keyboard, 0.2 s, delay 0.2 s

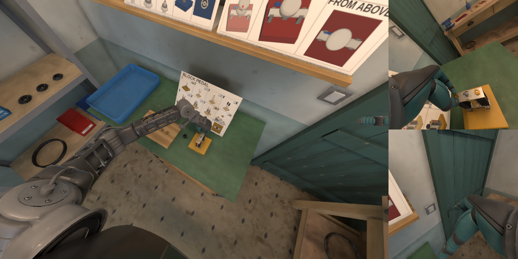R 415 233 134, 0 82 57, 100 0 -1, 96, tips 15 -12 123, 21 106 124, 4 106 125, -13 107 122. L 54 703 325, -1 100 1, -98 -1 20, 3, tips 15 -34 123, 16 -59 125, 7 -44 64, -10 -42 56. Base. Head 31 64. Camera 845, 0 90 44, 100 0 0

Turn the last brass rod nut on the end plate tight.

L> q4 x1
